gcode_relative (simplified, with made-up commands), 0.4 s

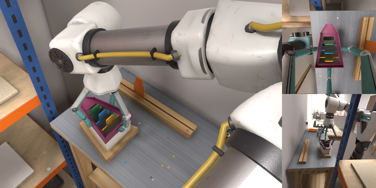R 430 49 945, 1 0 -100, 83 -56 1, 83, tips 0 -48 199, 42 24 199, -40 24 199. Camera 154 -228 1503, 55 35 -76, 58 -82 4

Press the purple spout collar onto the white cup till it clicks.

G91 G1 X0.2 Y-0.4 Z-9.5 A0.0 B0.0 C0.0 S67.0
M100 (thumb) 0.0 0.3 -1.3
M100 (index) -1.7 4.2 0.3
M100 (middle) 1.1 -0.6 -0.6
